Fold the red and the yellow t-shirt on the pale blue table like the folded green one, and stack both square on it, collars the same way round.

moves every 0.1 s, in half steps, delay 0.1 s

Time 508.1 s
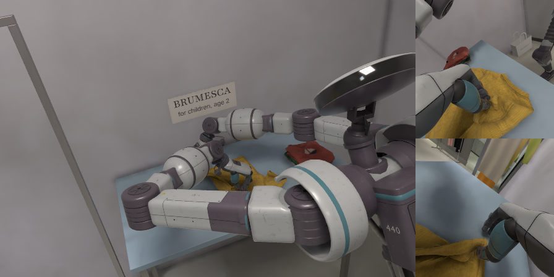C532 R452750573498600499408497460045t522525653i530591655m506591654e577679543 L505746534499600499403499475000t521453654i529437655m506439654e429668435

R501500497501498494500t500502500i500496500m500498500
R502502496506496487500t500505500i500494500m500495500
R501500494509496485500i500494500
R500500493508496483500t500504500i500494500m500495500
R501502494508496483500t500504500m500495500
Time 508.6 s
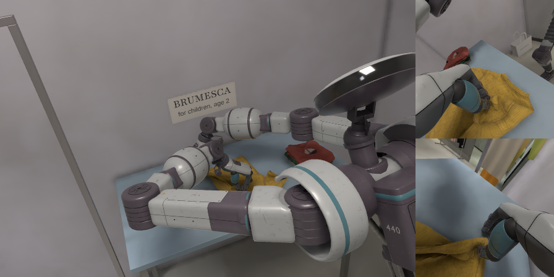C532 R452750573506600503409506458036t522529653i530585655m506587654e572676541 L505746534499600499403499475000t521453654i529437655m506439654e429668435

R500500496508494483500t500504500
R501502494508494483500t499500500i500498500m499500500
R501502494508496483500t500505499i500494499m500498500
R501502494508496483500t500501500i500501500m500499500
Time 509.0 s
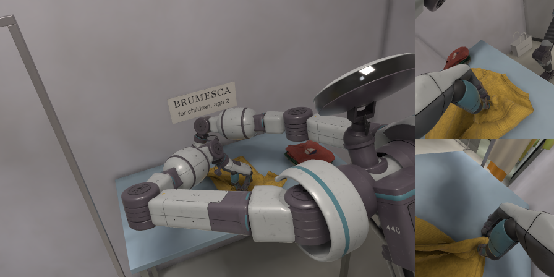C532 R453751572517598509413519455030t522532653i530581655m506583654e565674536 L505746534499600499403499475000t521453654i529437655m506439654e429668435

R501500494508496483500t500502500i500498500
R501500497507498488500t500505499i500496499m500498499
Rt500507498i500494498
Rt500505499i500496499
